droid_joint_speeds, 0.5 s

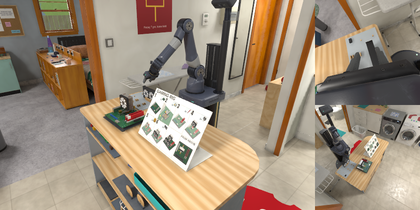R joints 10 24 108 -55 56 -60, 398 -211 180, -3 -68 -73, -100 7 -2, 48. Torso joints 521. Base. Camera 1255 1066 666, -55 -73 -42, -80 61 -2

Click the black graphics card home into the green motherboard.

[0.02, 0.07, 0.15, -0.22, -0.14, 0.17, 0.57, 0.000, 0.000, 0.000, 0.000]
